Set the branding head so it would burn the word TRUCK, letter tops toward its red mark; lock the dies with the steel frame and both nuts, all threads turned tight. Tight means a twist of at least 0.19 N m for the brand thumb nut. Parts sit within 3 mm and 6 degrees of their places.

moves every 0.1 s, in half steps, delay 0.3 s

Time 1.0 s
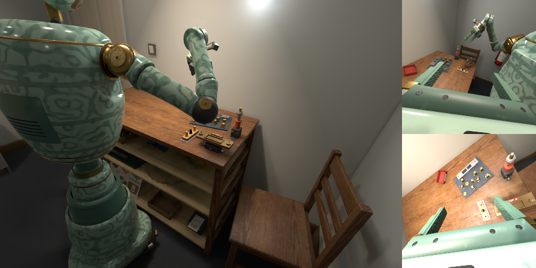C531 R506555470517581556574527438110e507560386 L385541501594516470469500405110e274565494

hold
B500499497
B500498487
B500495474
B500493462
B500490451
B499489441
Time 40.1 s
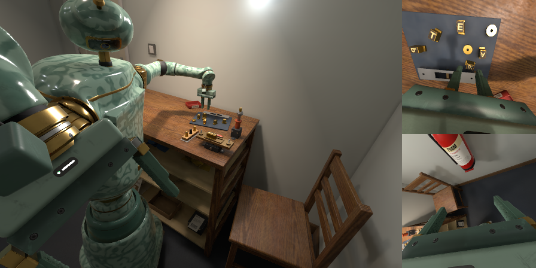C531 R487555279558581494454527416110e416566257 L515618530500600500411500546032e442557532

L502500500500500500500
hold
hold
hold
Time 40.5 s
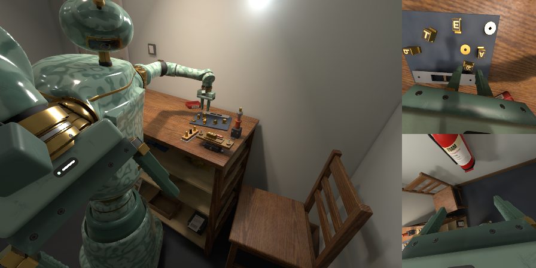C531 R487555279558581494454527416110e416566257 L515620530500600500411500546032e443557531

hold
L500514500
L500530500
L500536500
L500530502
L498524500
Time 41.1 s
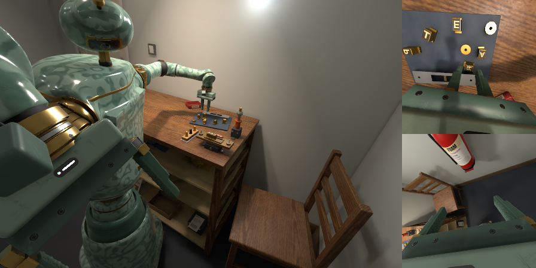C531 R487555279558581494454527416110e416566257 L515622530500600500411500546032e444558531

L498518500
L498510500
hold
hold
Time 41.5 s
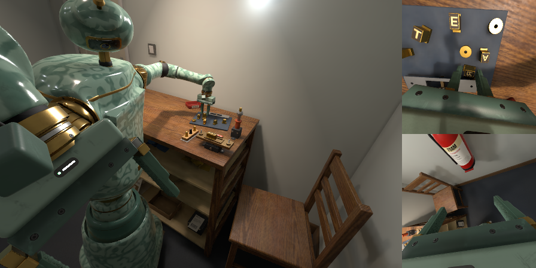C531 R487555279558581494454527416110e416566257 L515627530500600500411500546032e444559531

hold
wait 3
L500500500500500500469
hold
hold
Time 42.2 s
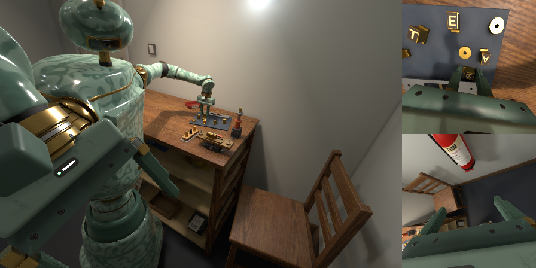C531 R487555279558581494454527416110e416566257 L515629530500600500411500546032e444559531

hold
L500490500
L500472500
L502456498502496498500
L503446495505492495500
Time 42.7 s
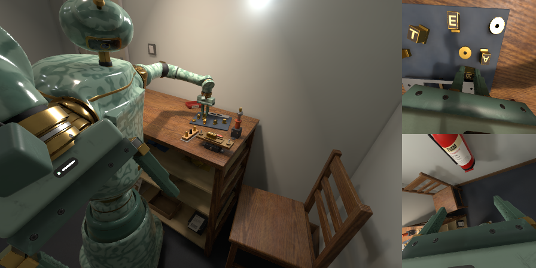C531 R487555279558581494454527416110e416566257 L515629530500600500411500546022e444559531

L515442483510486488500
L533434461514476477500
L549434439517468464500
L564432420519464449500
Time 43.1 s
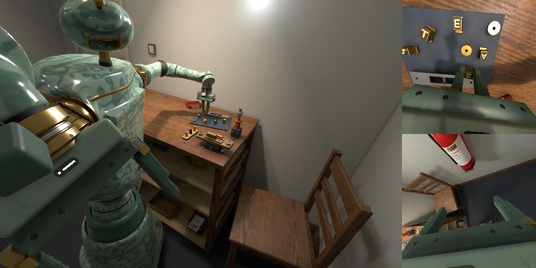C531 R487555279558581494454527416110e416566257 L516619529503600503410501543022e442557532

L574434410511462441500
L578434409502462436500
L581434413490462439500e545496491
L587432415477464445500
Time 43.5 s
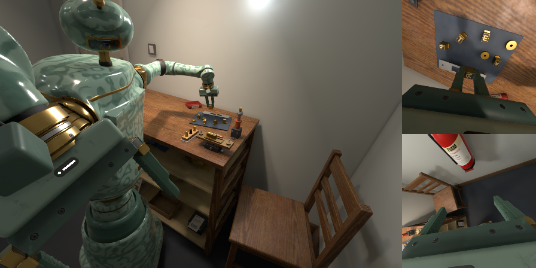C531 R487555279558581494454527416110e416566256 L527605515529594518406525522022e444556531

L580440419468466460500
L562454412460466473500
L524480404455466491500
L472516398453466509500
